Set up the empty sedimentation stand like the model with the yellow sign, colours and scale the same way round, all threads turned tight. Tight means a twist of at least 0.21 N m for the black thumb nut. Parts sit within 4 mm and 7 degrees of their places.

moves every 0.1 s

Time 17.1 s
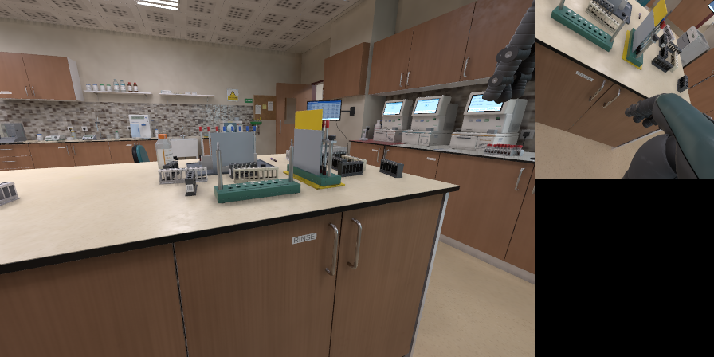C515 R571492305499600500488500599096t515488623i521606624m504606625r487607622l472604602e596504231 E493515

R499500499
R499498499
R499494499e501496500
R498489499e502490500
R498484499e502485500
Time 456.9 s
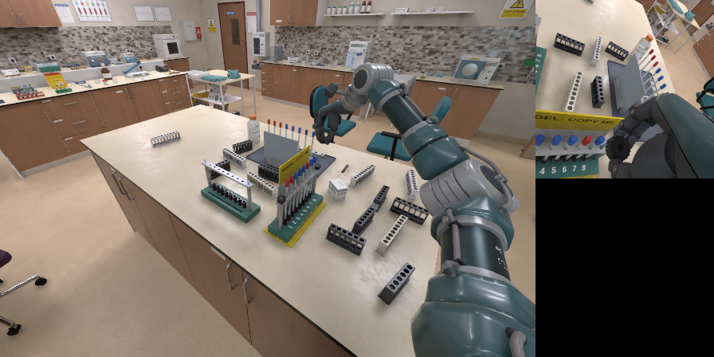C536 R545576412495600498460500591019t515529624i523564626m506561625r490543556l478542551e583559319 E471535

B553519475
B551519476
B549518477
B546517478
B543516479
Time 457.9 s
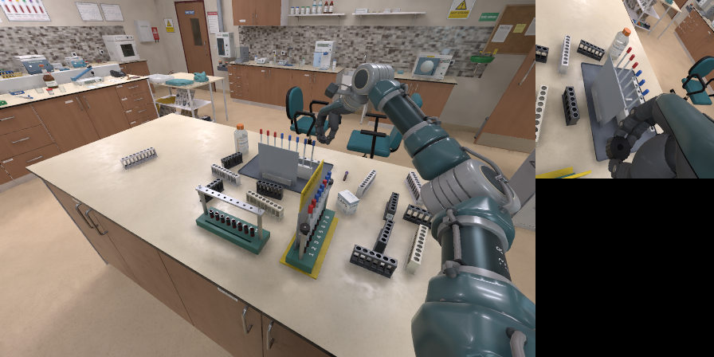C536 R546576412495600498460500591019t515529624i523564626m506561625r490543556l478542551e583559318 E471535

B523509489
B518507491
B514505493
B510504495
B506503497
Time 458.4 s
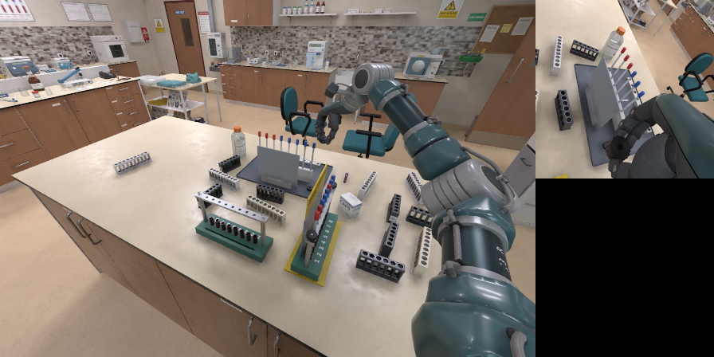C536 R546576412495600498460500591019t515529624i523564626m506561625r490543556l478542551e583559318 E471535

hold
hold
hold
hold
hold
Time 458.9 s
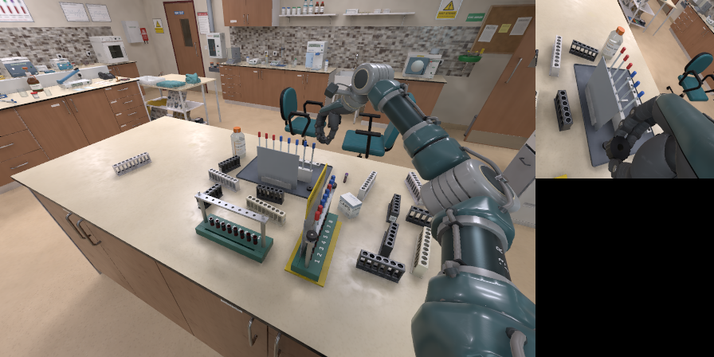C536 R545576412495600498460500591019t515529624i523564626m506561625r490543556l478542551e582559319 E471535

R491501491500492500500
R482503483500484500500
R476509476500478500500
R472514473500474500500
R470518472500472500500
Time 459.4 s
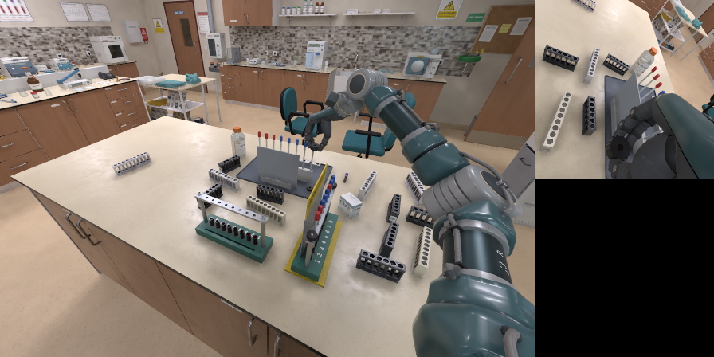C536 R536580404496600496434500575019t515529624i523564626m506561625r490543556l478542551e584562318 E471535

R469520472500471500500
R469521472500471500500
R469521472500472501500
R470521472500472501500
R470521472500472500500e490508506
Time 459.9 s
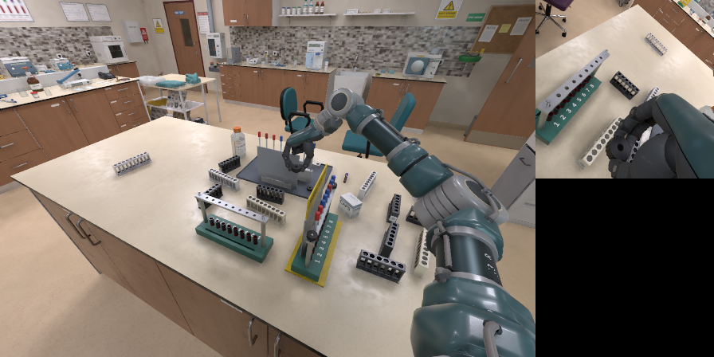C536 R520592390498600495405500532019t515529624i523564626m506561625r490543556l478542551e582568318 E471535

R469521472500472500500e487507508
R469521472499472500500
R470522472499472500500
R470522472500472500500
R472522473500474500500
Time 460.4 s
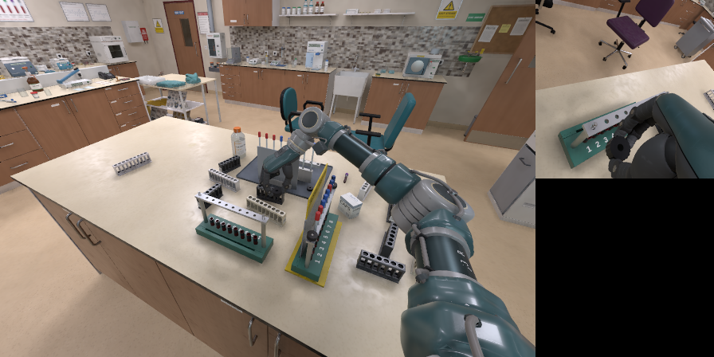C536 R504604375502600494402500480019t515529624i523564626m506561625r490543556l478542551e574573323 E471535

R475521476500477500500
R480519481500482500500
R486516487500488500500
R494509493499494500500
hold
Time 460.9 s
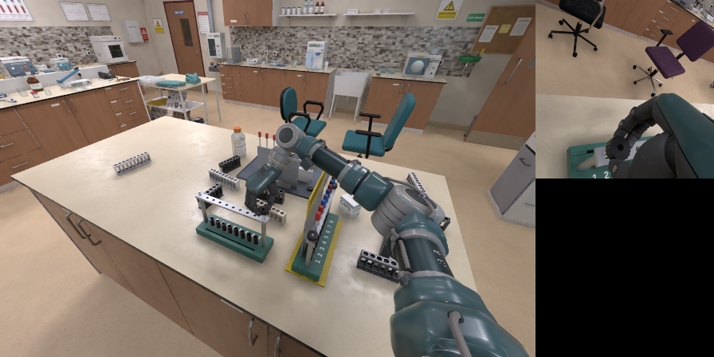C536 R496613367503600494412500453019t515529624i523564626m506561625r490543556l478542551e568578325 E471535

R500499498
hold
hold
R499500498
R500502499500500501500
